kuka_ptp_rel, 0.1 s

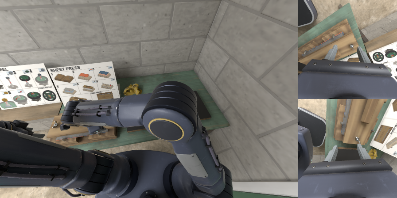R joints -69 55 7 80 -30 60 146, 265 274 196, 29 7 -96, 79 54 28, 62. L joints 79 -2 2 107 15 48 -106, 187 576 195, 28 8 -96, 29 94 17, 62. Torso joints 513. Base. Camera 45 9 719, 60 5 -80, 8 -100 0

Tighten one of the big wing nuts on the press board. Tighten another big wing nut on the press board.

END
